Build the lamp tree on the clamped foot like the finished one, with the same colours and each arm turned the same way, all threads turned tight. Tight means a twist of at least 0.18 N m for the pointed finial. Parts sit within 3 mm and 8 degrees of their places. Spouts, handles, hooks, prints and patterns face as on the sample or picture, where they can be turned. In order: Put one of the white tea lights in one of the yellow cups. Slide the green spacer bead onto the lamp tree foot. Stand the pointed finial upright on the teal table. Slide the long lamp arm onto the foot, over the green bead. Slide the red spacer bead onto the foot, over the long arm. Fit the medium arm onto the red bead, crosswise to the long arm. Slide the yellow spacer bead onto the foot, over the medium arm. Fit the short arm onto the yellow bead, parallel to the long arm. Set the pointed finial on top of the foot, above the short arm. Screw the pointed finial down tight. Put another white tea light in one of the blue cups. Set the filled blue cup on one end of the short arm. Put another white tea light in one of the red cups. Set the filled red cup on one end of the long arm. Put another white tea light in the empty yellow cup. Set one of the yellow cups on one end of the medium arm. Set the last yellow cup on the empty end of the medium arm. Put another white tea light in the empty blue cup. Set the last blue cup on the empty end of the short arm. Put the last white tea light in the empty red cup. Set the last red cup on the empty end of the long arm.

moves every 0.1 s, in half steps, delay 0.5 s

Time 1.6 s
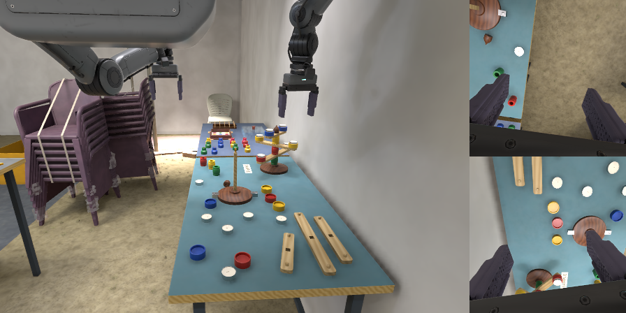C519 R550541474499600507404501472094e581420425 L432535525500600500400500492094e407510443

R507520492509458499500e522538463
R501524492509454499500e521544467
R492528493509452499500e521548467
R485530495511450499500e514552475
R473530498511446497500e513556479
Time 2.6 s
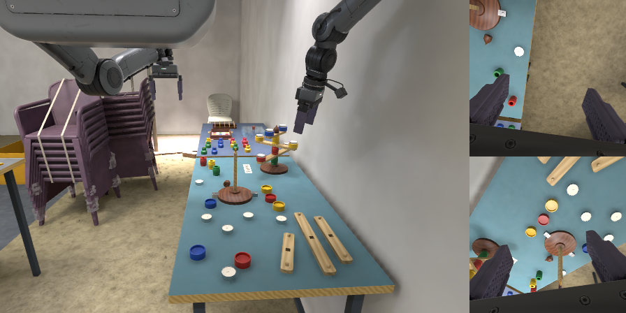C519 R555551470490598520451512414094e593439405 L431535525500600500400500492094e407510443

hold
hold
R502498501500500500500 B501501500
B507509500
B515520500
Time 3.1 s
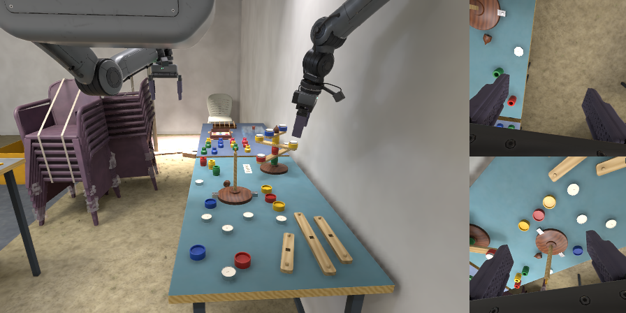C519 R553552470489597521461515409094e594443403 L431535525500600500400500492094e407510443

B521528500
B520526501
B512516500
hold
hold
hold
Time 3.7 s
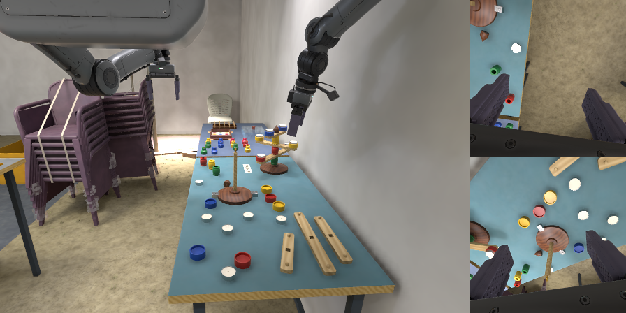C519 R547552474489597521461515409094e590443406 L426535529500600500400500492094e403510446

hold
hold
hold
hold
R500500500500498500500
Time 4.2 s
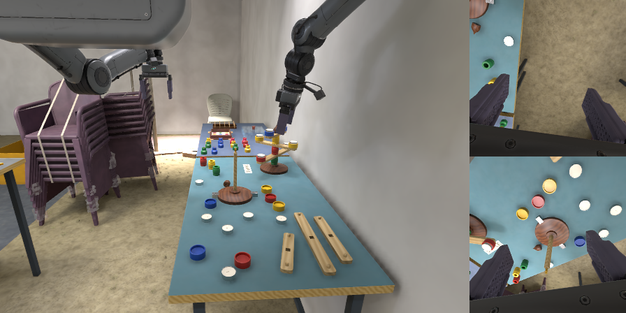C519 R541552478489597521461515409094e582443411 L420535533500600500400500493094e395510451

R498502499500494500500
R496504501503490499500
R493506502504484499500e501514498
R491508501504480499500
R489508503504474499500e504518493
R486510504505468497500e504526495
R481512506507464498500e503526497
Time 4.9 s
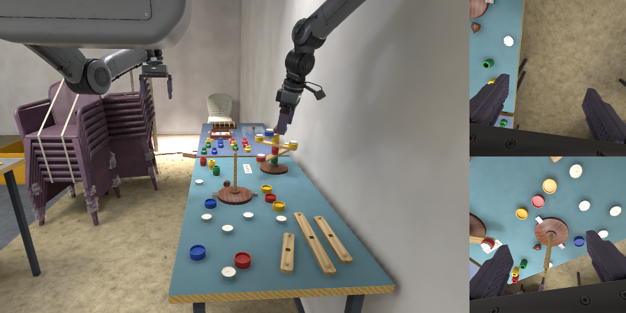C519 R541552478488597521463515408094e582443411 L420535533500600500400500492094e395510451

R475514505509458499500e503528497
R474512508511454497500e503530499
R470516509512450495500
R463516509514446496500
R460514512516442495500
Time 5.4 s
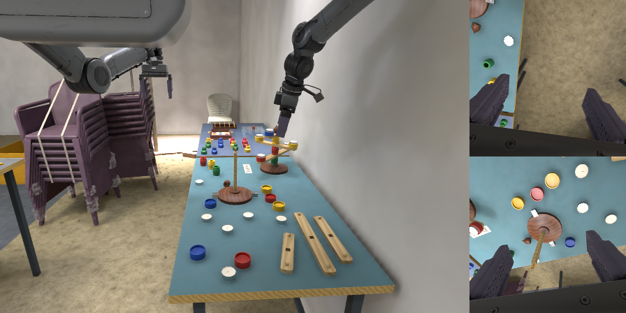C519 R538554479485596522484520403094e583448410 L420535533500600500400500492094e395510451

R456514513516440495500
R451514514518436495500e494536519
R449512515521434494500e493530523
R448508519523432493500e491528527
R446508516524432491500e489530528
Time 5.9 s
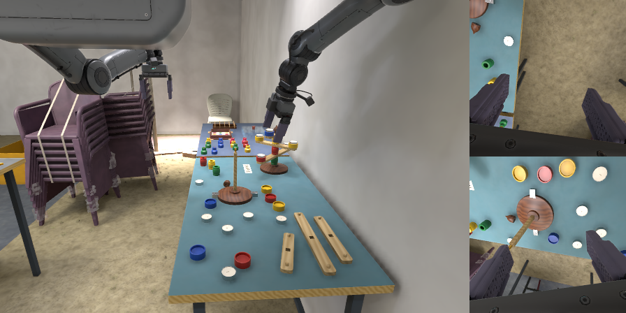C519 R530558481477594523529530409094e583457411 L420535533500600500400500492094e395510451

R446506518526430492500e488526530
R446506516526430490500e487522534
R448502517526432490500e486518536
R451500516526434490500e487512534
R453500516526436490500e484512535
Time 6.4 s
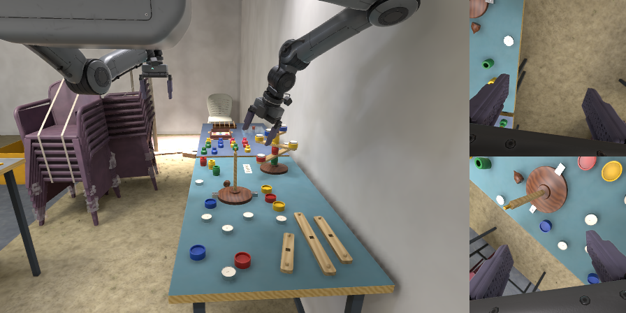C519 R517562485468592523577540450094e581467416 L420535533500600500400500492094e395510451

R457500516525438489500e484510537
R460498512525442489500e484504535
R465496512523446488500e486504531
R469498511520450490500e486502529
R474498510520456492500e487498527
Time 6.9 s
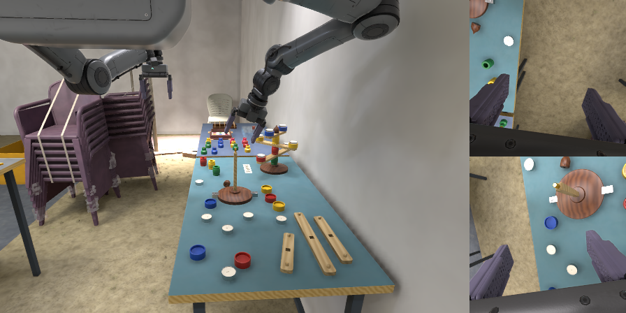C519 R502563490461589522592535519094e578472425 L420535533500600500400500492094e395510451

R479498508518462491500e491496522
R483498507515468492500e489498520
R486498506511474493500e490498518
R491498503508480494500e494496513
R495498503505486497500
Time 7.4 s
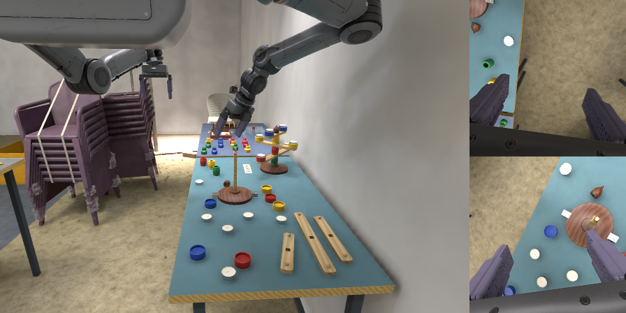C519 R491563494459589520569516570094e573474435 L420535533500600500400500492094e395510451

R497500501503494499500
R497500501
hold
hold
hold
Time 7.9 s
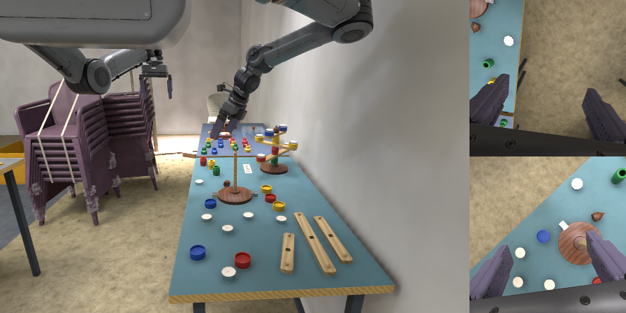C519 R487562496459589520546501589094e571473440 L420535533500600500400500492094e395510451

hold
L501504503504502501500
L501510509508506502500
L504516514511508504500
L507518517517510506500
L510522520522516505500
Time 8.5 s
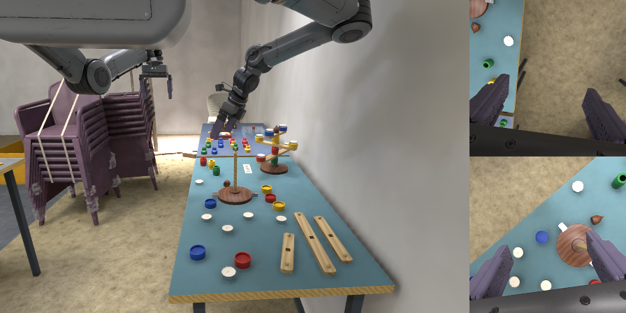C519 R486562496459589520544500590094e570473441 L420535533500600500400500492094e395510451

L512528523525520506500
L517528526529524509500
L520524530532530510500
L519520531538536512500
L515514530542540514500
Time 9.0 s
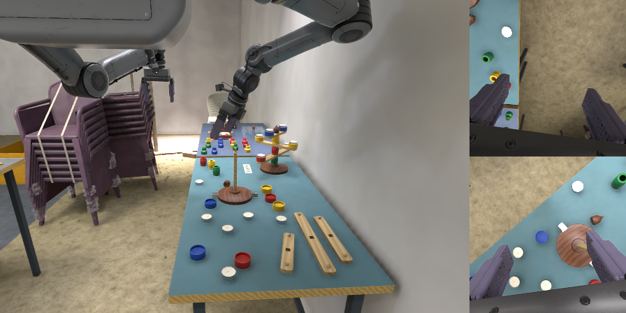C519 R486562496459589520544500590094e570473441 L421539536497599512400497500094e394512450

L508506528539544517500e428508496
L499500523536546520500e417496505
L487500515529546520500e409488508
L475508500522546522500e405480507
L464518488516546522500e401472506
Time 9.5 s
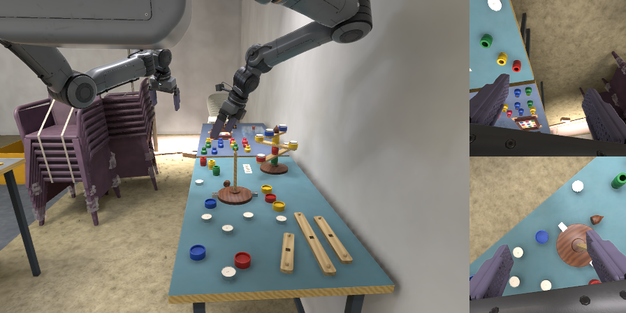C519 R486562496459589520544500590094e570473441 L426545544495590543405483525094e386518446

L454532474507544523500e400464503
L439550455496544524500e400460497
L424564437488542524500e401454489
L404576420480536523500e402450483
L386580404470526520500e406446478
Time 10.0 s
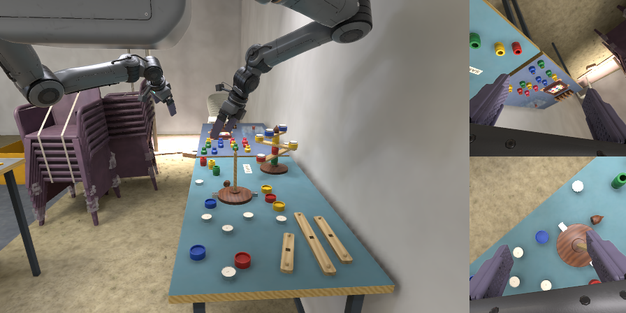C519 R486562496459589520544500590094e570473441 L423547547503574567429454554094e362516447

L366578394464514514500e409442470
L351570389461498509500e413440463
L342560386461478504500e421440458
L342544390463458498500e427442451
L348532398466442493500e436444450
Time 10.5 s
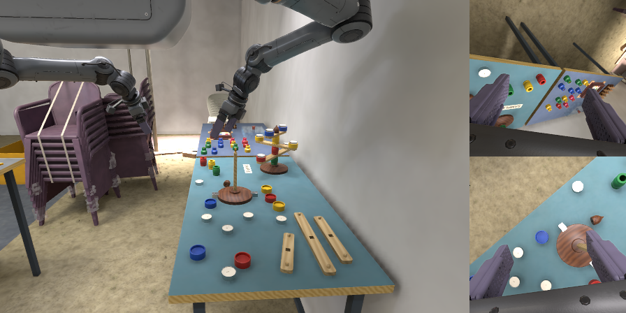C519 R486562496459589520544500590094e570473441 L402564530511581557466449579094e335505445

L365522410473434493500e446450451
L384512423479432493500e458456455
L403506431483434493500e464462455
L413502436487438494500e470466457
L426500442489442496500e476470463
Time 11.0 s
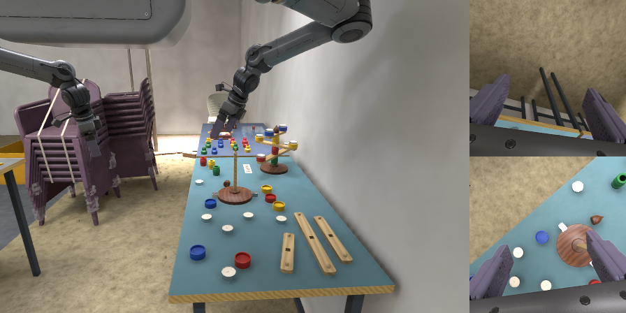C519 R486562496459589520544500590094e570473441 L361581499502596526452478585094e312489433

L437500448490446497500e481474467
L447500456492452498500e485478470
L456498461492458498500e488482473
L463498465494464498500e489484475
L470498469496472499500
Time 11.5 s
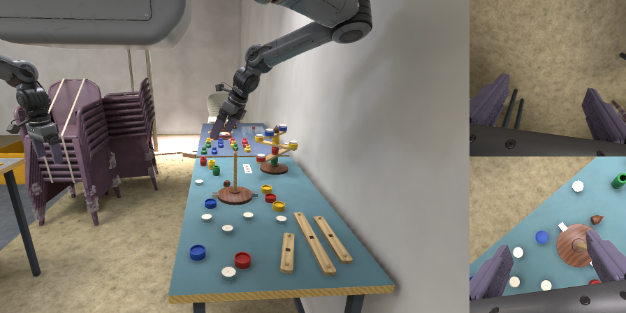C519 R486562496459589520544500590094e571473441 L332583478499600509410495543094e300477420

L478498476496478499500
L486498485496486499500
L494500494498492499500
L499500497
hold
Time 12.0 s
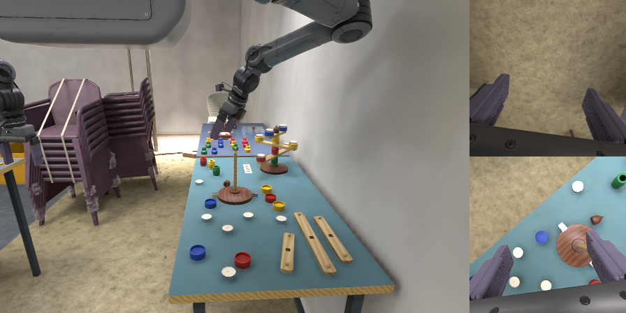C519 R486562496459589520544500590094e570473441 L319583467499600502400499502094e296471411

L500500500
hold
B500500499
B501500495
B502499486
B502499476
B503499468
B505498460
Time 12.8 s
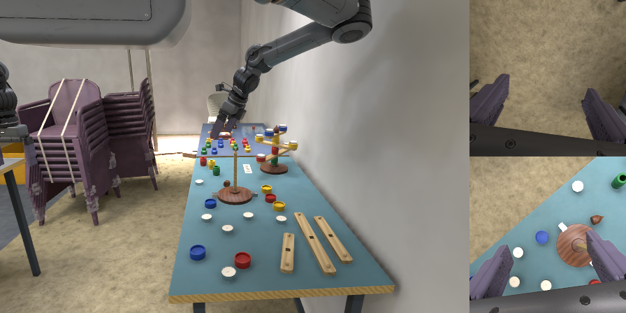C519 R486562496459589520544500590094e571473441 L317583464500600500400500493094e295470409

B506498451
B506498444
B507497438
B508497433
B508497428
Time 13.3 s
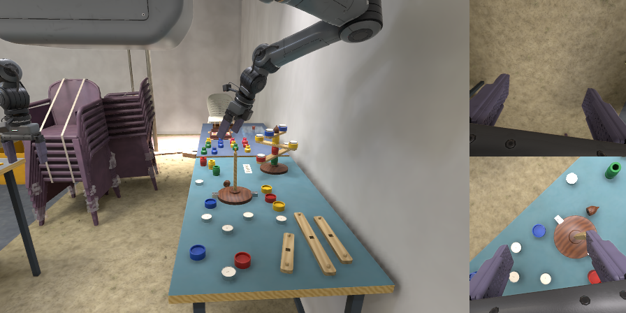C519 R494562493461589523550500587094e574473432 L323583473500600500400500500094e297470419

B508497425
R501500498500498500500 B509496422
B509496421
B509497421
B508497422
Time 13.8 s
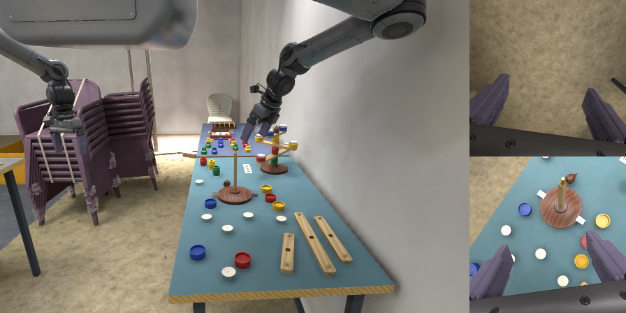C519 R518562482467589531568500573094e583473405 L347583500500600500402500522094e310470454

B508496424
B508496428
B508497432
B507498437
B506498443
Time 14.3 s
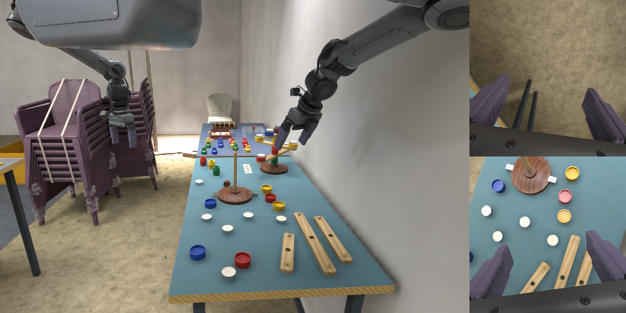C519 R546562458477589539586500550094e585473365 L388583527500600500413500550094e338470494

B506498450
B505498458
B503498466
B502498474
B502498483
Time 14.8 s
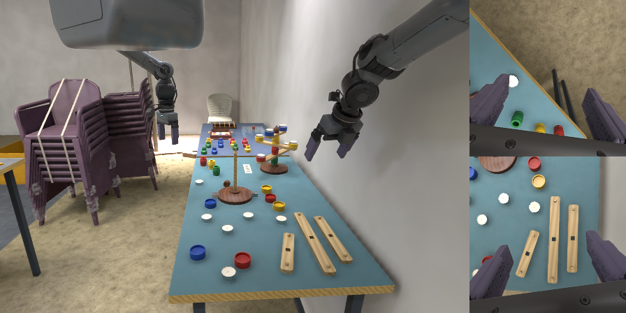C519 R564562431489589544597500525094e576473331 L430583540500600500430500572094e374470521

hold
hold
hold
hold
hold
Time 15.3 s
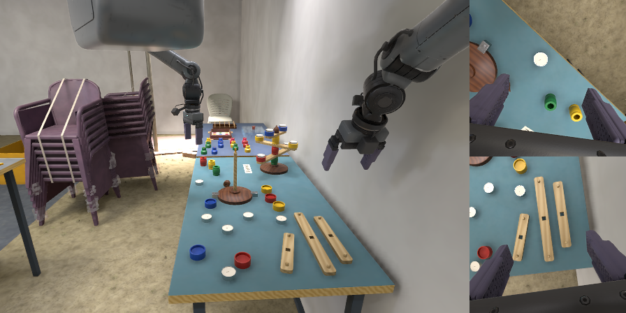C519 R570562413496589545600500510094e567473312 L455583541499600500442500582094e396470532

R500502500 L500502500
R500510500e500510500 L500510500e500510500
R500522500e500522500 L500522500e500522500
R498534499e500534500 L498534499e500534500
R500542500e500540500 L500542500e500540500
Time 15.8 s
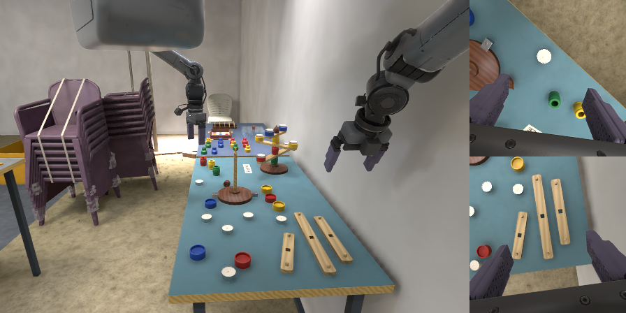C519 R571562412496589545600500509094e566473311 L457583541500600500443500582094e398470532

R500552500e499546502 L500552500e504546501
R500548500e500544500 L500548500e502544501
R500544500e500542500 L500542500e500544500
R500540500e500540500 L500540500e500542500
R500540500e498542499 L500540500e500540500
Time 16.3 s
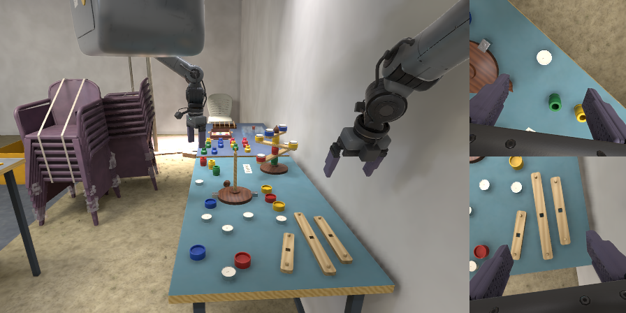C519 R571567412496589545600500509094e566478311 L457588541500600500443500582094e398474532

R501536498e498538499 L500536500e500538500
R501534498e500534500 L500534500e500536500
R502536501e500536500 L500536500e500536500
R500534500e500536500 L500534500e500534500
R498536499e500536500 L499536502e500536500
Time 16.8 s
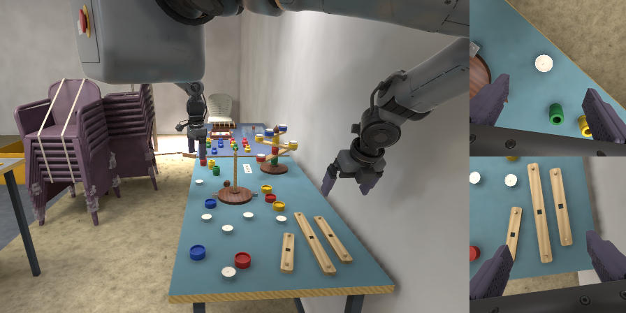C519 R571580412496589545600500509094e566490311 L457601541500600500443500582094e399487532

R500536500e500536500 L500536500e500536500
R500536500e500536500 L500536500e500536500
R500536500e500536500 L500534500e500536500
R500534500e500534500 L500534500e498536499
R500524500e501530498 L500526500e496530501
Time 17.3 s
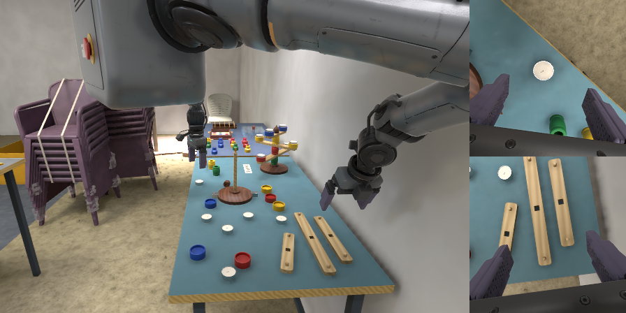C519 R571590412496589545600500509094e566500311 L457611541500600500443500582094e399497532

R500512500e501520498 L500512500e496518501
hold
hold
hold
R500502500
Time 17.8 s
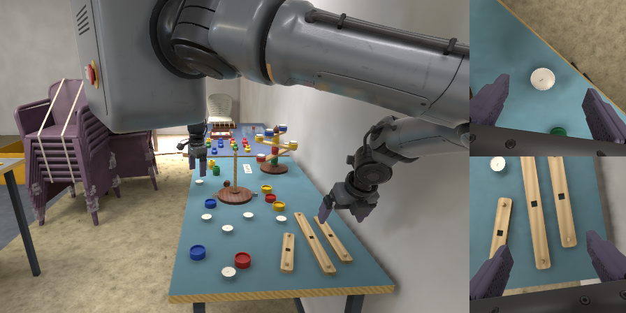C519 R571600412496589545600500509094e566510311 L457621541500600500443500582094e399507532

L500502500
L503512499
L508530496500502500500
L510540495
L508542496500502500460
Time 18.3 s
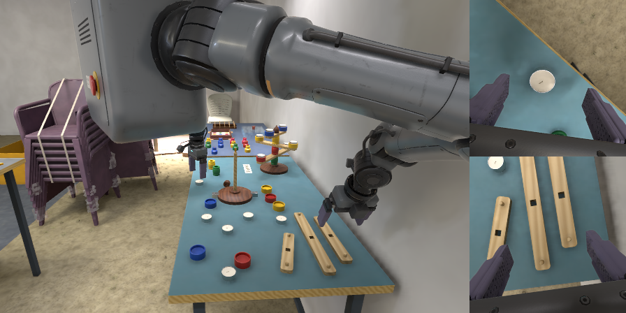C519 R571601412496589545600500508094e566513311 L457622541500600500443500582094e398509532

L504530499501500498460
L502516501501500498460
L500506500500500500460
L500502500500500500460
L500500500500500500473
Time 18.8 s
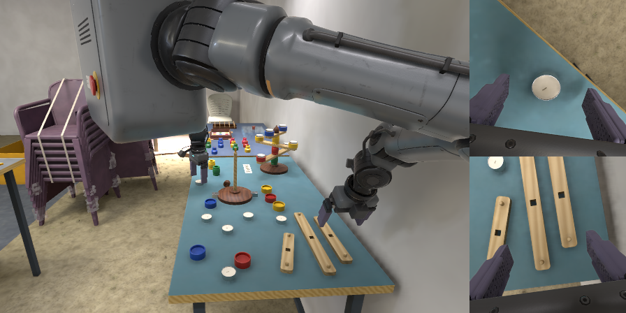C519 R571602412496589545600500508094e566513311 L459629540500600500444500583094e401512533

L500500500
hold
hold
hold
L501500503
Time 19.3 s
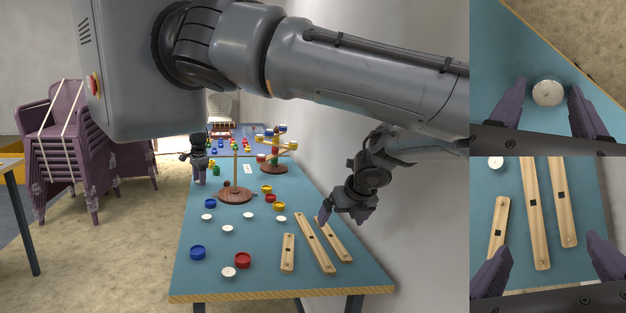C519 R571602412496589545600500509094e566513311 L459632540500600500444500583054e403514532

L515494511
L532488519
L548478522500504500500
L557468518500508500500
L571456502500516500500
L583446485500524500500
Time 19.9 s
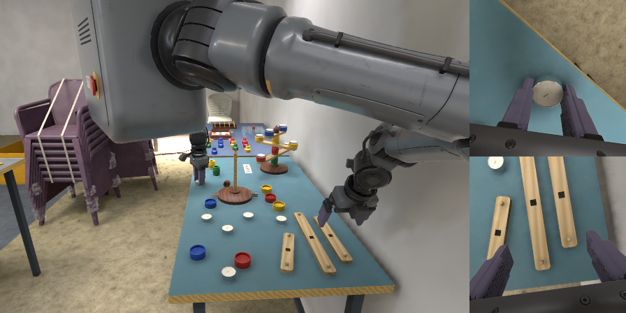C519 R571602412496589545600500509094e566513311 L459632541500600500444500583037e403514532

L591450473501530503500
L595460468501532503500e578496504
L600474465500530500500e589498499
L602486466500530500500
L602494464500532500500
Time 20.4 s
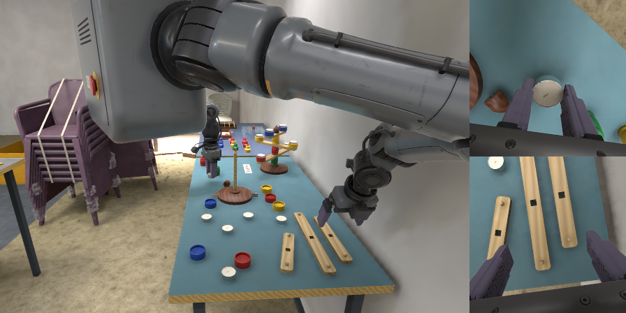C519 R571602412496589545600500509094e566513311 L475623544500600500452500588037e412515534

L602500464500530500500
L600506465500530500500
L600510465501530498500
L600518465501530498500
L593526467500528500500
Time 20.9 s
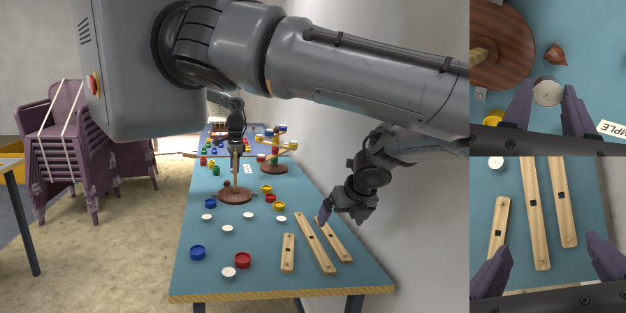C519 R571602412496589545600500509094e566513311 L502615535500600500480500598037e434515534

L571522475500522500500
L547514484500516500500
L521508494
hold
hold
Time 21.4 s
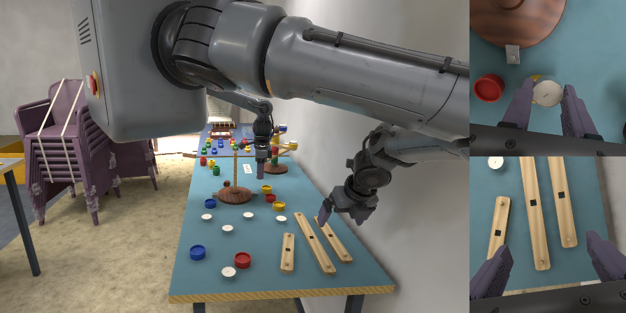C519 R571602412496589545600500508094e566513311 L530618525500600500509500600037e461518525

L500500500
L500502500
L491510501
L482520505
L480526504
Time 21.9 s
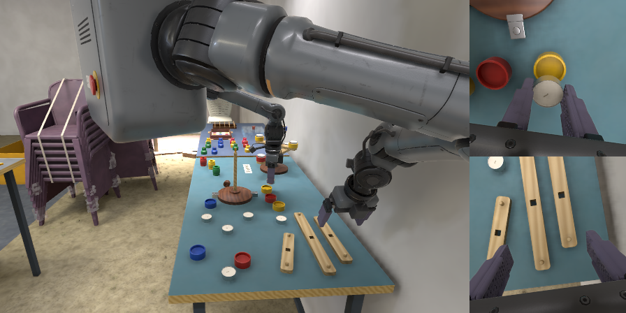C519 R571602412496589545600500509094e566513311 L539621522500600500519500598037e474520516

L487526502e497506501
L494520500
L497512501
L497510501
L500508500
hold
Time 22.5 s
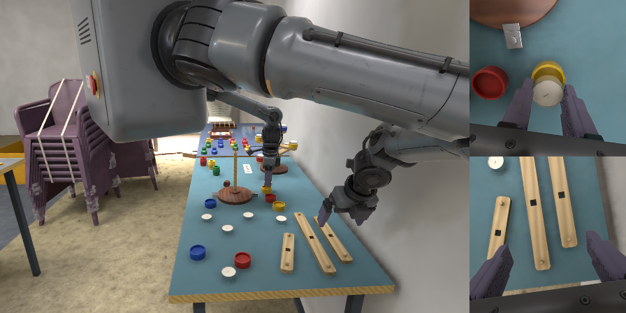C519 R571602412496589545600500509094e566513311 L536625523500600500519500598037e472522517

hold
hold
L500502500499500502516
hold
hold
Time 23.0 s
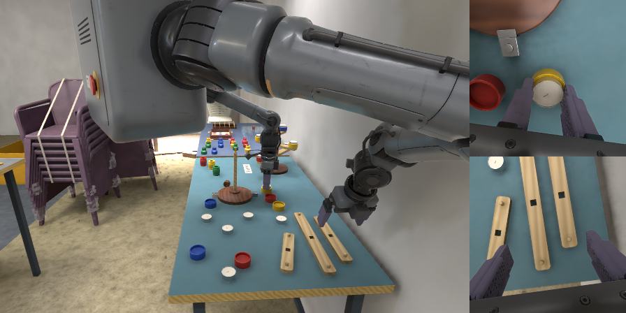C519 R571602412496589545600500509094e566513311 L535629523500600500519500598037e472523516

hold
hold
hold
L500498500
hold
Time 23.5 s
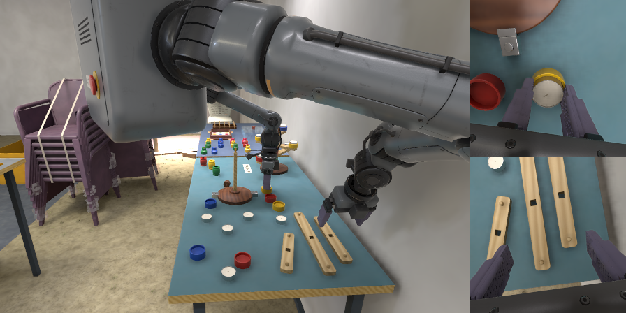C519 R571602412496589545600500509094e566513311 L535629523499600500519500598037e473523515

hold
hold
L500484500
L497466503501500498500
L479458520501502492500
L455462536497506484500
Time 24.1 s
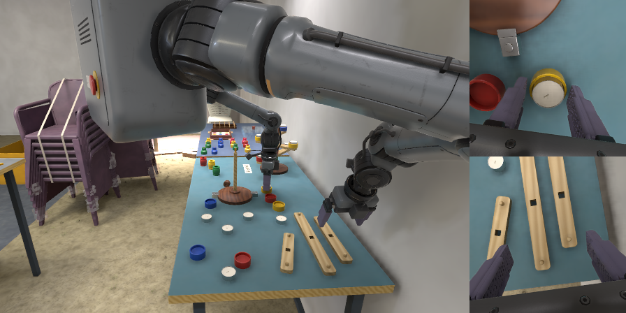C519 R571602412496589545600500509094e566513311 L535629523499600500519500598053e473523515

L436470549494508479500
L426482554495508477500
L425488556493508477500
L425488556491508476500
L425488558492508474500e384478519
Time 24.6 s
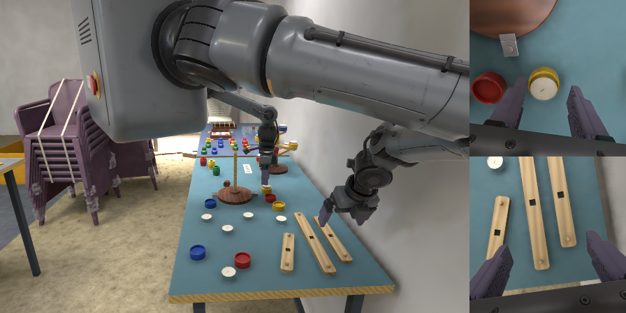C519 R571601411496589545600500508094e566513311 L532622525503600500520500598053e467520521

L425490558493508475500
L425490558493508477500
L425492556491508476500
L425494558492508474500
L423496557491510476500
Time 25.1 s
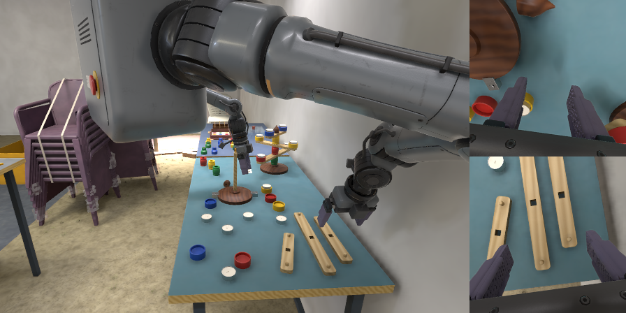C519 R571602412496589545600500509094e566513311 L512617540525597493528500596053e433516534

L425500558489508475500
L427506556489508475500
L426514554490508478500
L433518550490508478500
L450518538493506483500
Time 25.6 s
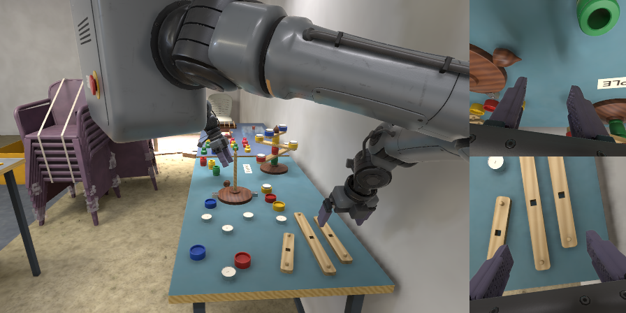C519 R571602412496589545600500509094e566513311 L491614556546587483535500594053e407511534

L467512523495504490500
L486506510
L497502503
hold
hold
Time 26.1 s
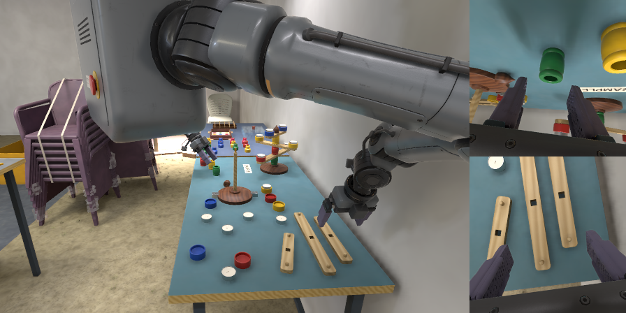C519 R571602412496589545600500508094e566513311 L471617571562573471543500590053e403515532

L509510497
L520520492
L523524488
L523524488
L520524490501498498500
L522522490
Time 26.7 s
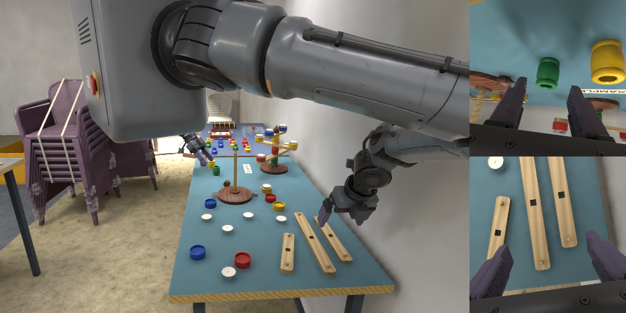C519 R571602412496589545600500509094e566513311 L468618574563571469544500590053e406518532

L520524490
L522522490500500500467
L515516492
L506510496
hold
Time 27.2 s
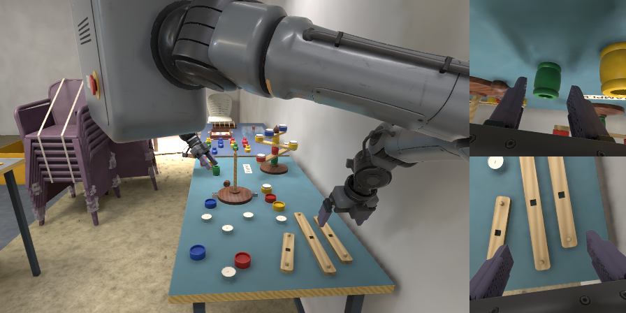C519 R571602412496589545600500509094e566513311 L473625571564571469544500590053e409523531

L500500500
hold
hold
hold
hold
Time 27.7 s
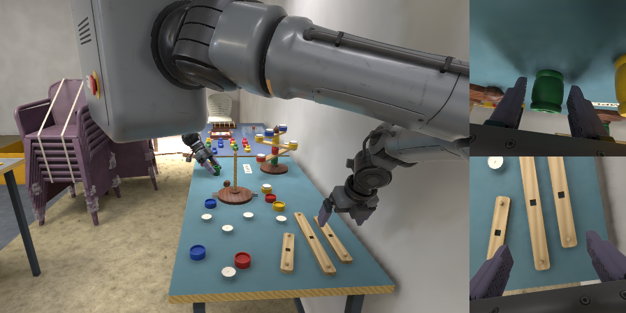C519 R571602412496589545600500509094e566513311 L478630569564570469543500590053e413527530

L500484500
L501464496500502500500
L509444480500512500500
L515430459500520500500
L522428444498528499500e487440515
L525430435497532501500e498446512
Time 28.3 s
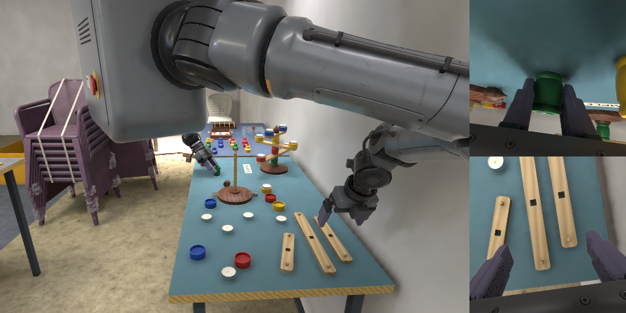C519 R571602412496589545600500509094e566513311 L478630569564570469543500590035e413527530

L527428431498534499500
L525430428500536500500
L527432429500534500500
L529430430497534501500
L527430431497534501500
